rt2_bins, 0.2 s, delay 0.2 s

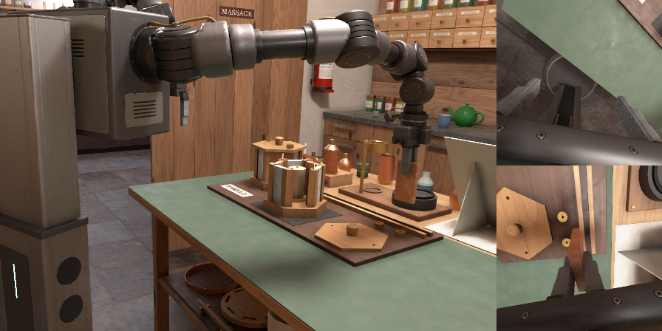R 531 -655 985, 0 0 -100, 95 -31 0, 14. L 317 -3 1075, 0 0 -100, 0 -100 0, 110. Base. Camera -670 -883 1252, 83 50 -23, 52 -85 3

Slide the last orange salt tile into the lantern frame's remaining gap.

0 119 169 148 128 128 163 255 128 128 128 128 128 128 0 128 128 128
